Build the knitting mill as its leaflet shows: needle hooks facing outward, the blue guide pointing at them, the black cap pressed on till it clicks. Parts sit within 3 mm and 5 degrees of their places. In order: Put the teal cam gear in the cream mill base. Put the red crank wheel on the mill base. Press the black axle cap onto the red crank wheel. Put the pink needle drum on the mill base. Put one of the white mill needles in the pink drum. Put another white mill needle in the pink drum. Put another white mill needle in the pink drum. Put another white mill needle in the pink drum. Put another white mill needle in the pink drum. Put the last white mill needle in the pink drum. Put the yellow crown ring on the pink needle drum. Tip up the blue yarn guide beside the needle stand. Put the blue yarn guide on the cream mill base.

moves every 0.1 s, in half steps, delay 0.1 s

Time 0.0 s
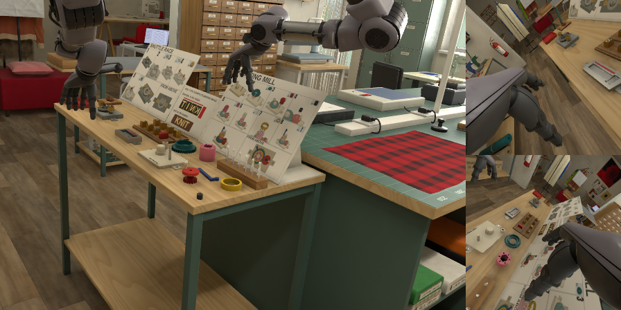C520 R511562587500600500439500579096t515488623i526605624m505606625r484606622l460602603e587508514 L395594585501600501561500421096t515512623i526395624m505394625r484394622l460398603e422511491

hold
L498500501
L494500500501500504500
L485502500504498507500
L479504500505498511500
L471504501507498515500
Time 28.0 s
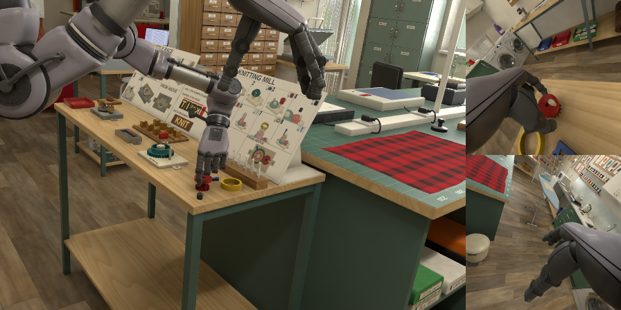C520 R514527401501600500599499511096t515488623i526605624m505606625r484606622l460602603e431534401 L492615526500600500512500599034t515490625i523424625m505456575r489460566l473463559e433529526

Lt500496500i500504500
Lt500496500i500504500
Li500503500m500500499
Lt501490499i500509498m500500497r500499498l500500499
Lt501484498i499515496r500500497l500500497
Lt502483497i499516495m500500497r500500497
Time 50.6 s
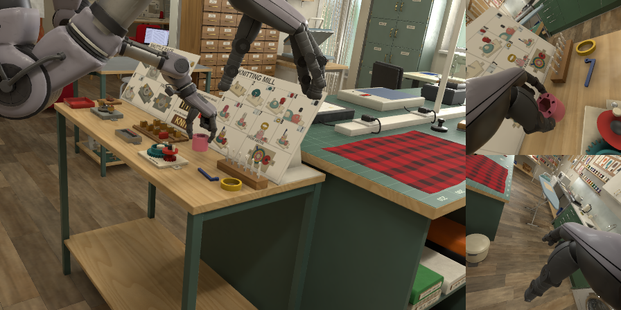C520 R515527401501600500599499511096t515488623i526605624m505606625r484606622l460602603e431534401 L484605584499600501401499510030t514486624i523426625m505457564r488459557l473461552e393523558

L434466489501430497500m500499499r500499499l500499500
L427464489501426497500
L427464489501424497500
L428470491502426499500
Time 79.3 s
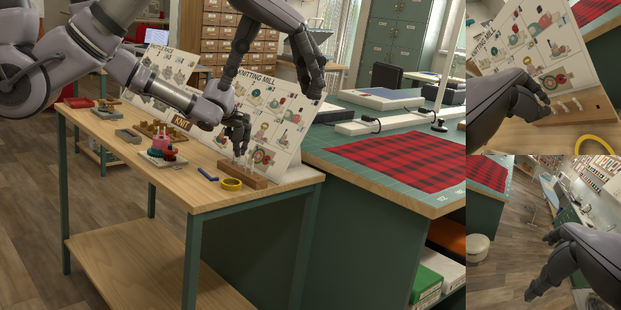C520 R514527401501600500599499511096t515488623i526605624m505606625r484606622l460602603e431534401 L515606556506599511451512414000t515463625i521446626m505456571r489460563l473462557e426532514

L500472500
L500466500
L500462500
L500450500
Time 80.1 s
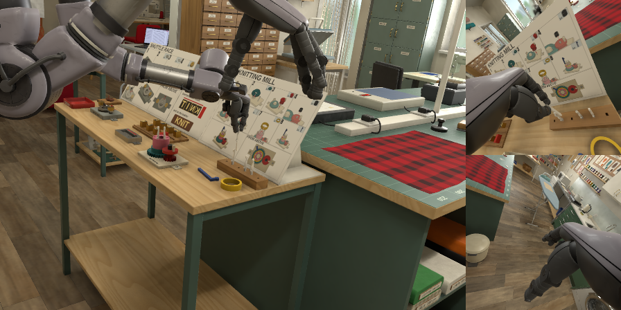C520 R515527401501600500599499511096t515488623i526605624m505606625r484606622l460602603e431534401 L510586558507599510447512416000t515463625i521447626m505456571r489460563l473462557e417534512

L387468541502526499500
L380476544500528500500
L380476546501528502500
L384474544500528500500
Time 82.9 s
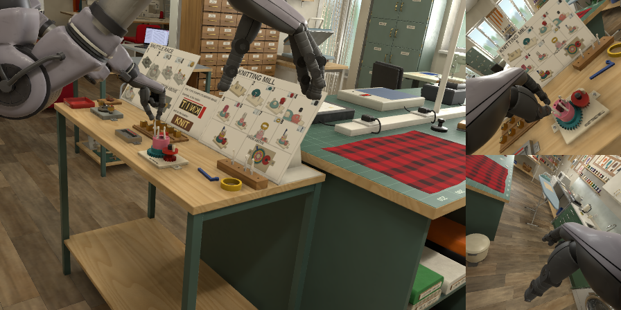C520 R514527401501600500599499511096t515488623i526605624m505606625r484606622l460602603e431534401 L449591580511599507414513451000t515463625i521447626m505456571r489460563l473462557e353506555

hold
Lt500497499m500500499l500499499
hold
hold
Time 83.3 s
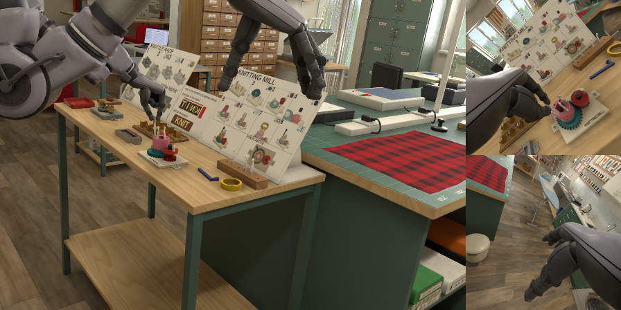C520 R514527401501600500599499511096t515488623i526605624m505606625r484606622l460602603e431534401 L449591580511599507414513451000t514463624i521447626m505456570r489460563l473462557e353506555

L502506499501502504500
L504512499502504506500
L503520497503502503500
L502524499
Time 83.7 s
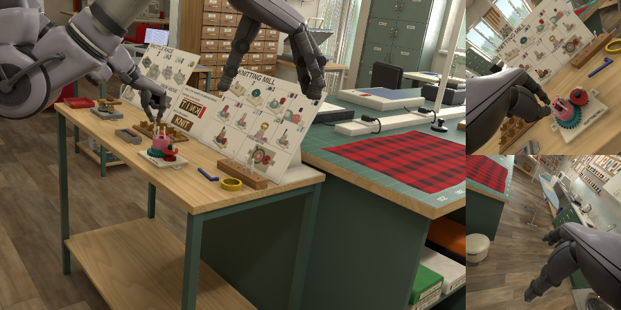C520 R514527401501600500599499511096t515488623i526605624m505606625r484606622l460602603e431534401 L450593579509599508413512453000t514463624i521447626m505456570r489460563l473461556e354508553

L500524500
L500518500
L499510498
hold
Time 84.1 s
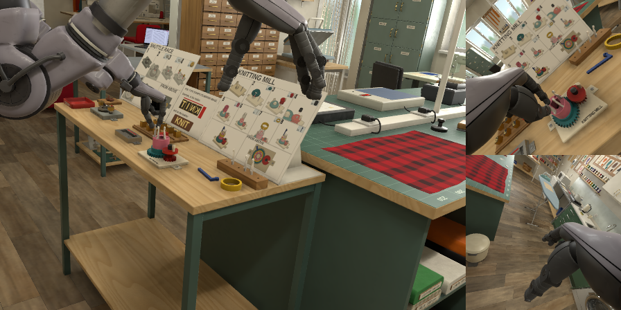C520 R514527401501600500599499511096t515488623i526605624m505606625r484606622l460602603e431534401 L449597579509599509413512453000t514463624i521447626m505456570r489460563l473461556e356511550

hold
L499500503i500502499
Lt500499500i500501500
Lt500501500i500499500
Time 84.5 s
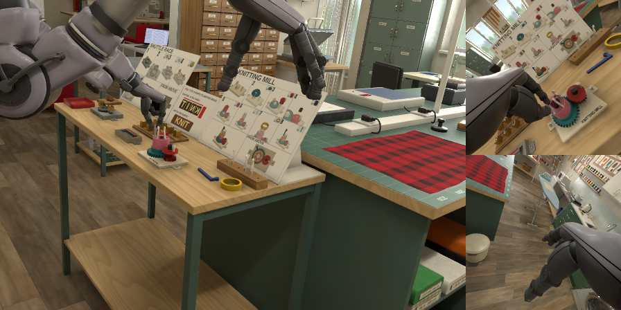C520 R514527401501600500599499511096t515488623i526605624m505606625r484606622l460602603e431534401 L449597580509599509413512453000t514463624i521446626m505456570r489460563l473461556e356511550

L500498500
Lt500501500i500499500
L500496500t500501500i500499500
L500490500t500503500i500497500
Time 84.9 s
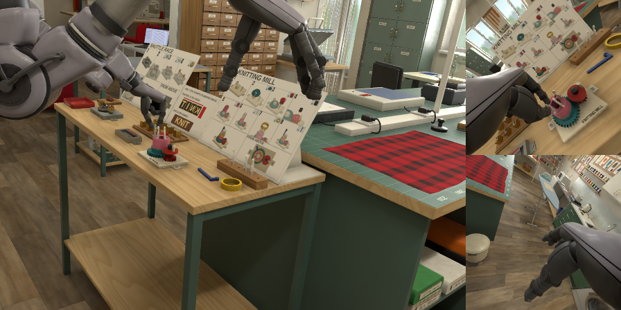C520 R514527401501600500599499511096t515488623i526605624m505606625r484606622l460602603e431534401 L449597580509599509413512453000t514464624i521445626m505456570r489460563l473461556e356511550

L500484500t501505500i501493500m500500501r500500501l500500501
L501470502t501503500i501494500m500500503r500500502l500501502
L506462498498502501500t501501500
L538470486500516500500i500500499m500500503r500500502l500501502
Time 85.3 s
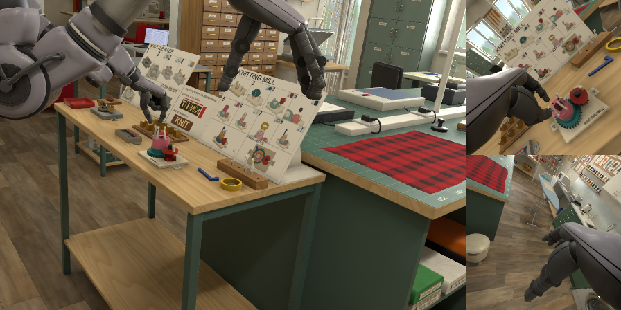C520 R514527401501600500599499511096t515488623i526605624m505606625r484606622l460602603e431534401 L450592580509599508413512453005t515468624i522439626m505457572r489460564l473462558e354509552

L575486471500530500500
L601502460498540501500
L608508458498544501500
L614510456500548500500
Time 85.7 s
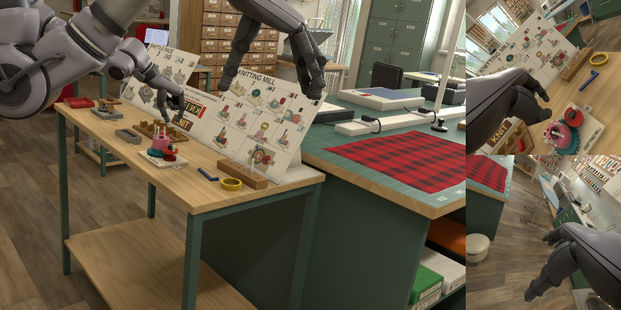C520 R514527401501600500599499511096t515488623i526605624m505606625r484606622l460602603e431534401 L466590573510599505404511475005t515468624i522440625m505457574r489460566l473463559e361514551

L614512454500548500500
L612512455498548501500
L612512457498548501500
L614510456498548501500
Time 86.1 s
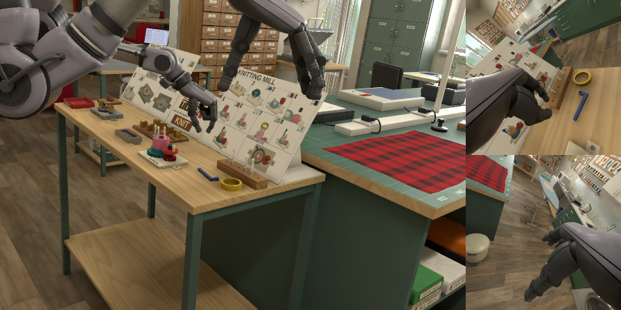C520 R514527401501600500599499511096t515488623i526605624m505606625r484606622l460602603e431534401 L491593562512599500401511510005t515468624i522440625m505457574r489460566l473463559e383526546

L608512458498546501500
L605512459498544501500
L595512462498540501500
L561518475500526500500
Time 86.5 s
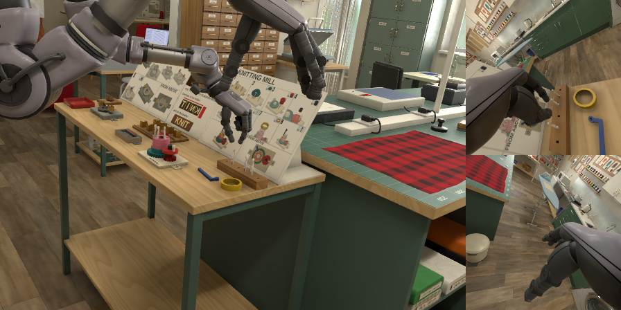C520 R514527401501600500599499511096t515488623i526605624m505606625r484606622l460602603e431534401 L515595553511599495410512543005t515468624i522440625m505457574r489460566l473463559e412530542

L527524487500512500500
L505524494
L503514501
hold
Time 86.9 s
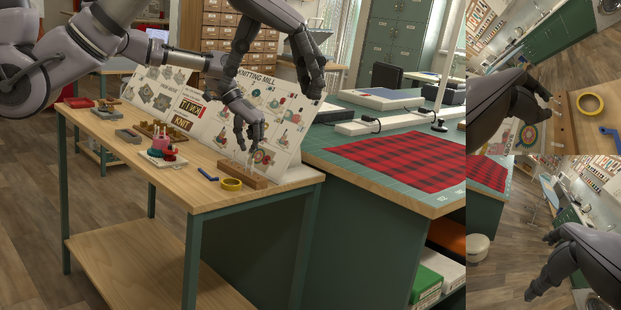C520 R514527401501600500599499511096t515488623i526605624m505606625r484606622l460602603e431534401 L521600550510599493415512551005t515468624i522440625m505457574r489460566l473463559e426528540

hold
hold
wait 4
L499514498
L499526498
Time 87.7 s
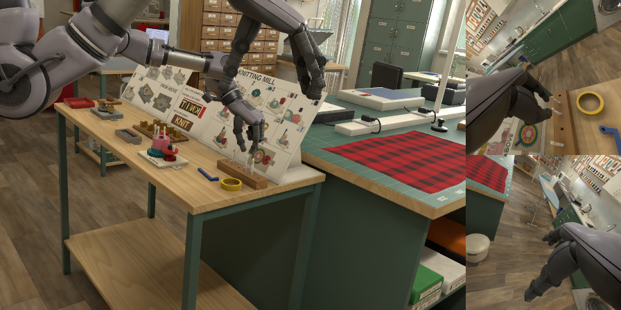C520 R514527401501600500599499511096t515488623i526605624m505606625r484606622l460602603e431534401 L521600550510599494414512550005t515468624i522440625m505457574r489460566l473463559e426528540

L499524498
L500518500
hold
hold
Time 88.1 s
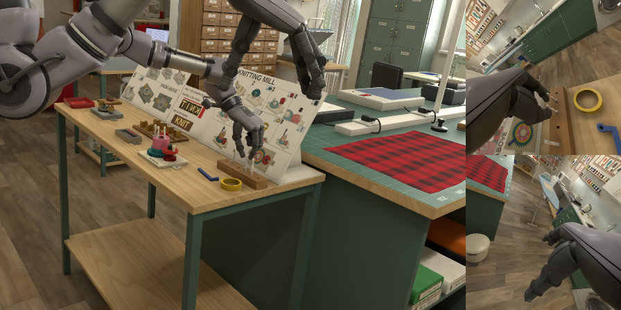C520 R514527401501600500599499511096t515488623i526605624m505606625r484606622l460602603e431534401 L521605550510599494414512550005t515468624i522440625m505457574r489460566l473463559e428528539

hold
Lt500496500i500502501
Lt500495500i500503501
Lt500495500i500504500
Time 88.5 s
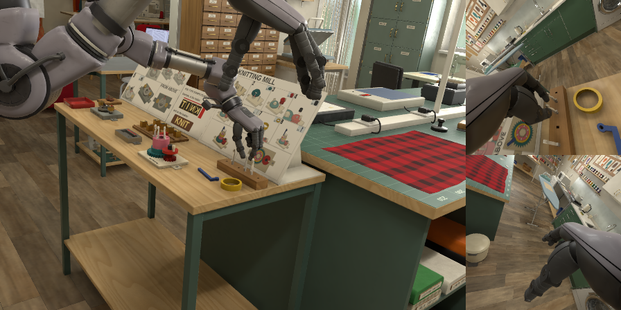C520 R514527401501600500599499511096t515488623i526605624m505606625r484606622l460602603e431534401 L521605550510599494414512550003t515466624i522440626m505457574r489460566l473463559e429528539

Lt500495500i499507500
Lt500495500i499506500
Lt500495500i499507499
Lt500498499
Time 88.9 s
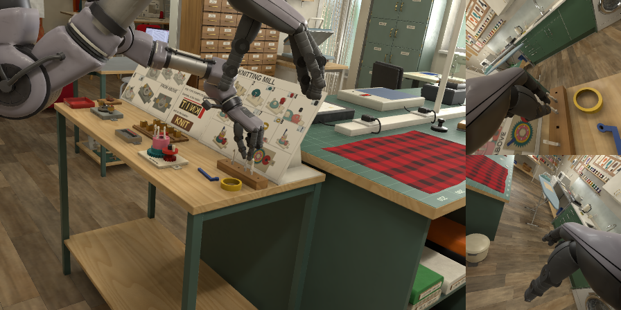C520 R514527401501600500599499511096t515488623i526605624m505606625r484606622l460602603e431534401 L521605550511599494414512550000t515461625i521446627m505457574r489460566l473463559e429528539

Lt501497499m500500499r500500499l500500499
Lm500500498r500500498l500499498
Lt501497499m500500497
Lr500500498
L500494500
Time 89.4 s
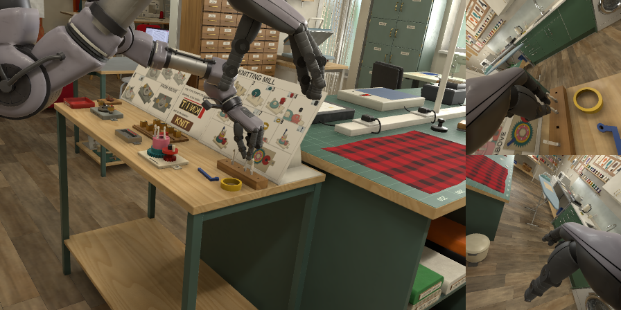C520 R514527401501600500599499511096t515488623i526605624m505606625r484606622l460602603e431534401 L521605550510599494414512550000t515461625i521447626m505456572r489460564l473462557e429528539

L500480500
L500470500
L500466500
L495464504500494500500
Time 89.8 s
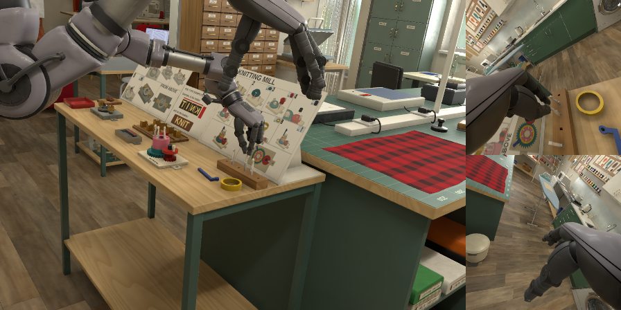C520 R514527401501600500599499511096t515488623i526605624m505606625r484606622l460602603e431534401 L521601550510599494414512550000t515462625i521447626m505456571r489460563l473462557e426528539

L484458509500482500500
L465466515500462500500
L446478523500438500500
L435486526500422500500
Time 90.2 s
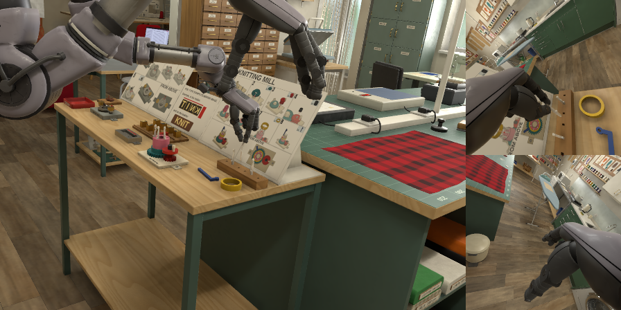C520 R515527401501600500599499511096t515488623i526605624m505606625r484606622l460602603e431534401 L516593553511599496406512531000t515462625i521447626m505456571r489460563l473462557e416530540

L434488529501418497500
L432488530501418497500
L432490530502418499500
L434490529502418499500
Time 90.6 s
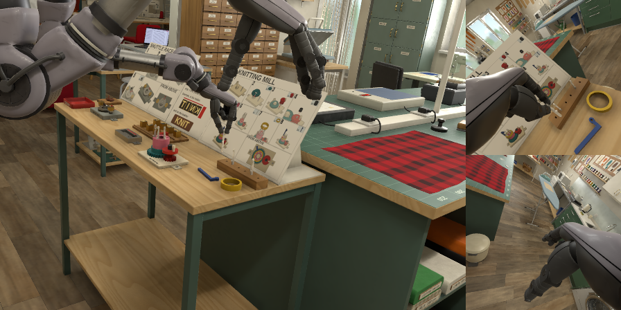C520 R514527401501600500599499511096t515488623i526605624m505606625r484606622l460602603e431534401 L501590560511599503405511472000t515462625i521447626m505456571r489460563l473462557e397533531

L434490529502416499500
L432490530502418499500
L434490531502418499500
L432492531503416501500
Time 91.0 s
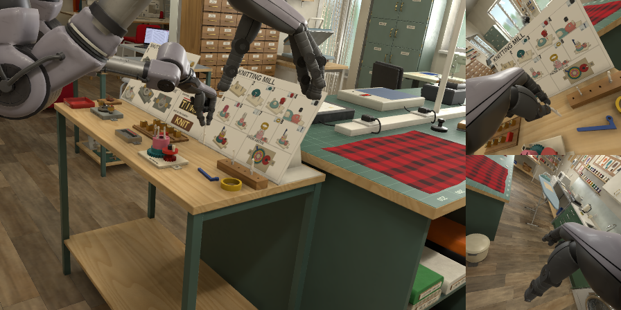C520 R514527401501600500599499511096t515488623i526605624m505606625r484606622l460602603e431534401 L486587566508599509439512422000t515462625i521447626m505456571r489460563l473462557e389533524

L433490533503416501500
L435490533501416502500
L435490533501418502500
L434490531501418502500
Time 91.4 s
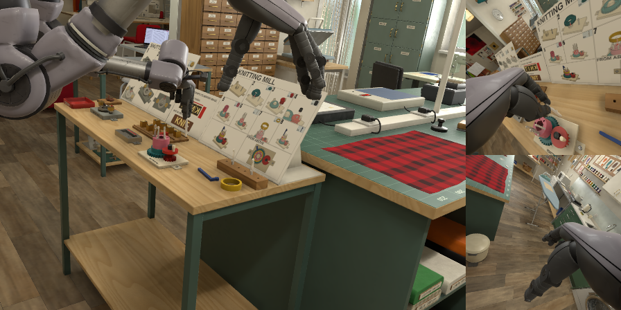C520 R514527401501600500599499511096t515488623i526605624m505606625r484606622l460602603e431534401 L471585574501599512496512401000t515462625i521447626m505456571r489460563l473462557e390534522

L436492530501422502500
L451504524501438502500
L473520515499466504500
L489526505499486504500
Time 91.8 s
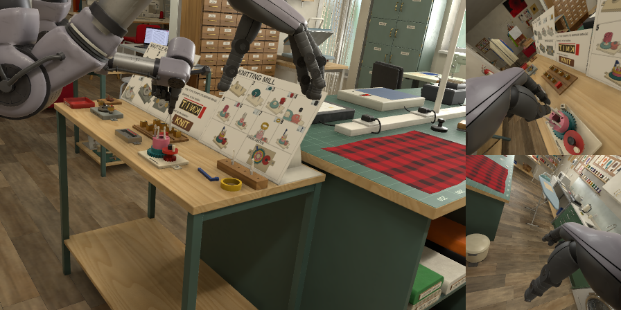C520 R514527401501600500599499511096t515488623i526605624m505606625r484606622l460602603e431534401 L459585579496599511544512411000t515462625i521447626m505456571r489460563l473462557e394533527

L496518501
L500508500500498500500
hold
L500502500
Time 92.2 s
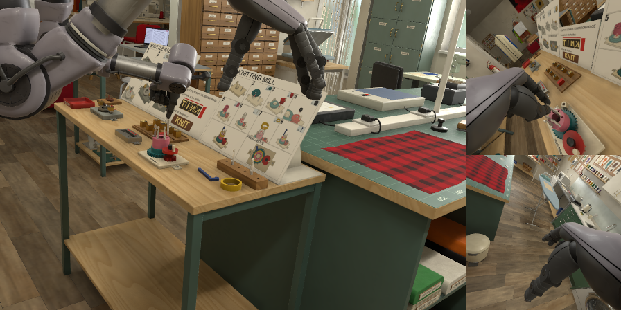C520 R514527401501600500599499511096t515488623i526605624m505606625r484606622l460602603e431534401 L459588580494599511547512413000t515462625i521447626m505456571r489460563l473462557e396534528

hold
hold
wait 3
L500504500
L498510501
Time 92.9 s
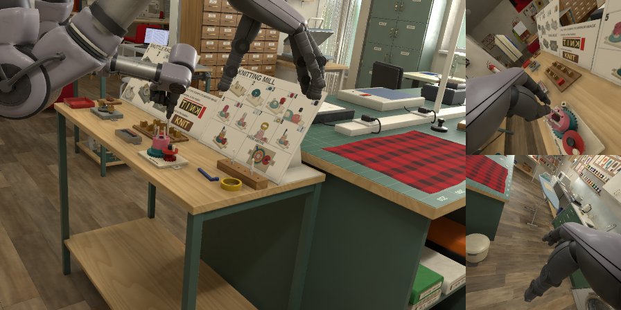C520 R514527401501600500599499511096t515488623i526605624m505606625r484606622l460602603e431534401 L459588580494599511547512413000t515462625i521447626m505456571r489460563l473462557e396534528

L498512501
L500512500
hold
hold
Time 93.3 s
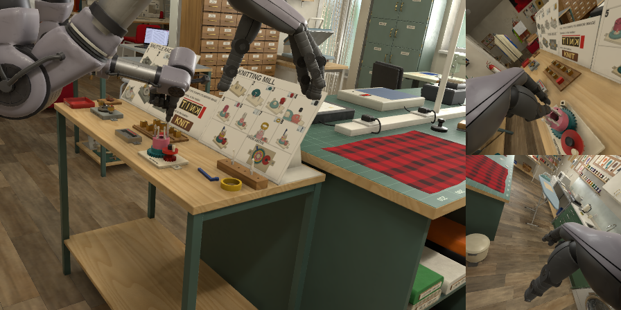C520 R514527401501600500599499511096t515488623i526605624m505606625r484606622l460602603e431534401 L458591580494599511547512413000t515462625i521447626m505456571r489460563l473462557e396534528

hold
L499506498501502502500
L499514498503504501500
L501522497
L500526500
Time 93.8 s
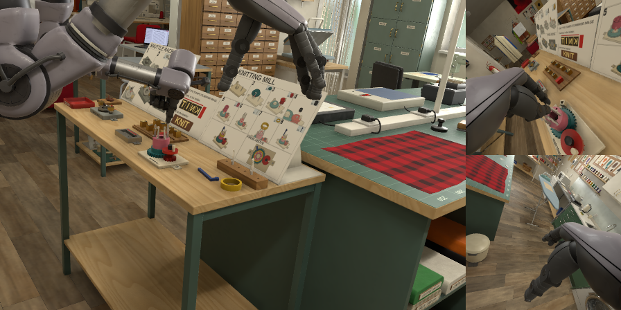C520 R514527401501600500599499511096t515488623i526605624m505606625r484606622l460602603e431534401 L458592580494599512546513412000t515462625i521447626m505456571r489460563l473462557e397534527

L501522502
L500516500
L500510500
hold
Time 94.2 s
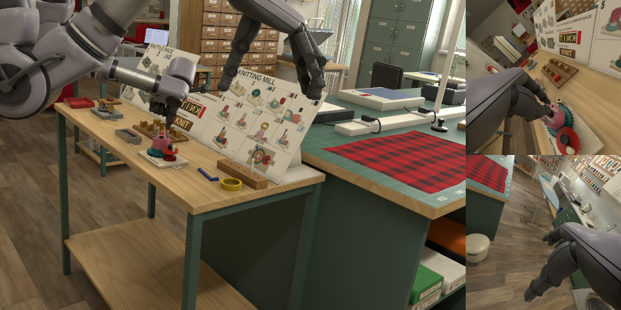C520 R514527401501600500599499511096t515488623i526605624m505606625r484606622l460602603e431534401 L458597580494599512546514412000t515462625i521447626m505456571r489460563l473462557e398534526

hold
hold
Lt501498499i500502499
L501498497t501500500i500501500
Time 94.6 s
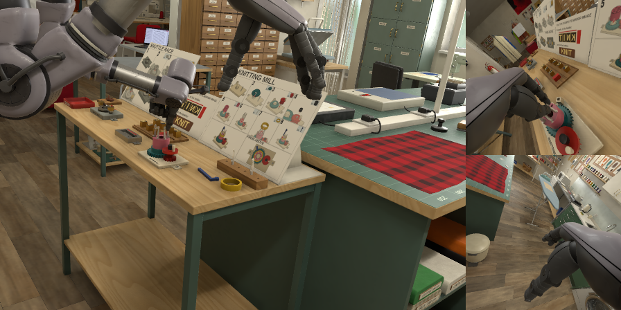C520 R514527401501600500599499511096t515488623i526605624m505606625r484606622l460602603e431534401 L458597580494599512546514412000t515462625i521447626m505456571r489460563l473462557e398534526

Lt500501500i500499500
L500498500i500499500
L500498500t500501500i500499500
L500496500t500501500i500496500
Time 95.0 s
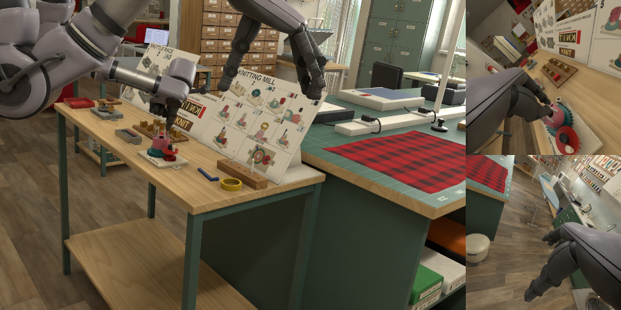C520 R514527401501600500599499511096t515488623i526605624m505606625r484606622l460602603e431534401 L459597580494599512546514412000t515463625i521448626m505456571r489460563l473462557e398534526

L500488500t500504500i501488501
L502480499t501507499i502483500m500500502r500500502l500500501
L517476493500510500500t500505499i501489499
L540480486500522500500t500501500i500499499m500500502r500500502l500501502
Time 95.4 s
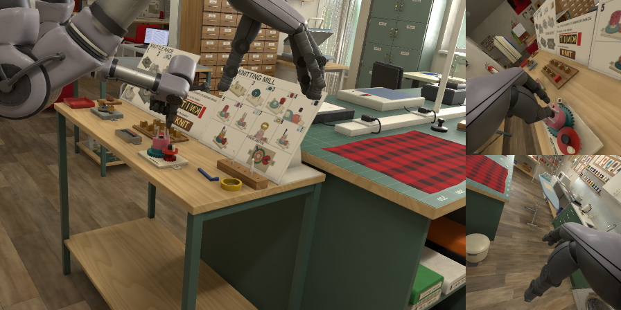C520 R514527401501600500599499511096t515488623i526605624m505606625r484606622l460602603e431534401 L459594579494599512546514412004t515467625i522439627m505457571r489460563l473462557e397534526

L571488474500540500500i500504499m500500502r500500502
L600498465498556501500t500498500
L615500460498562501500i500502500
L617500459500566500500
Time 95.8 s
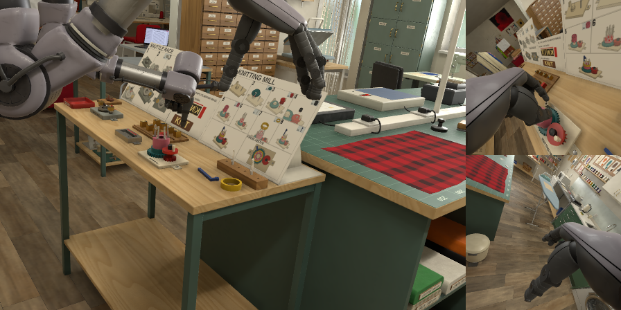C520 R514527401501600500599499511096t515488623i526605624m505606625r484606622l460602603e431534401 L474592574497599513519513403006t515468625i522438625m505457574r489460566l473463559e402535521

L621500458499568498500
L615502458499564498500
L602510464499558498500
L579520471497546499500
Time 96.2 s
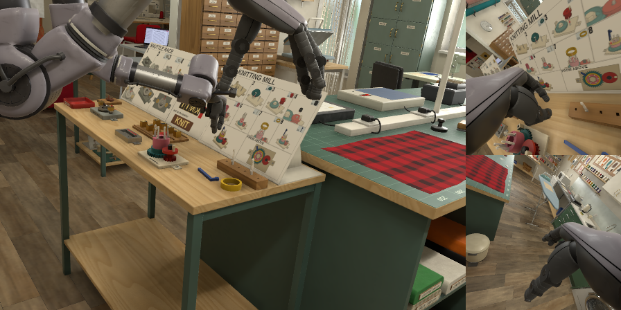C520 R514527401501600500599499511096t515488623i526605624m505606625r484606622l460602603e431534401 L499592565503599512471513405005t515468624i522439626m505457574r489460566l473463559e413534516

L543532484497526499500
L515538495499510498500
L502530499
L500514500
